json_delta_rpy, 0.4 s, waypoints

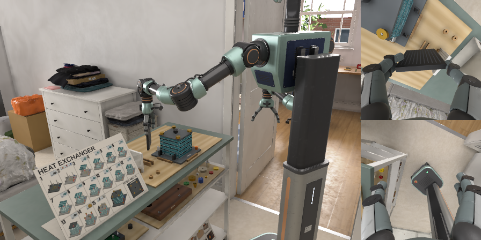R 384 -209 127, -1 0 -100, -64 -77 0, 126, tips 0 -80 143, 12 78 144, -12 79 144. L 427 568 213, 0 0 -100, -82 57 0, 89, tips 0 57 145, 12 -42 147, -12 -55 146. Base. Camera -912 1055 759, 84 -42 -33, -46 -89 -3

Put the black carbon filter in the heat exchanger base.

{"right": {"position": {"x": -0.1, "y": 0.1, "z": 0.0}, "thumb": {"thumb_x": 0.0, "thumb_y": 0.9, "thumb_z": 0.3}, "index": {"index_x": 0.0, "index_y": 0.3, "index_z": -0.1}, "middle": {"middle_x": 0.0, "middle_y": 0.3, "middle_z": -0.1}}, "left": {"position": {"x": -1.3, "y": -17.2, "z": 22.9}, "rotation": {"roll": -0.6, "pitch": 0.0, "yaw": -29.4}, "grip": 0.57, "thumb": {"thumb_x": 0.0, "thumb_y": -11.0, "thumb_z": 1.2}, "index": {"index_x": 0.0, "index_y": 3.0, "index_z": 0.0}, "middle": {"middle_x": 0.0, "middle_y": 15.2, "middle_z": 0.1}}, "base": {"forward": -0.1, "left": 0.1, "turn_left": 0.0}}
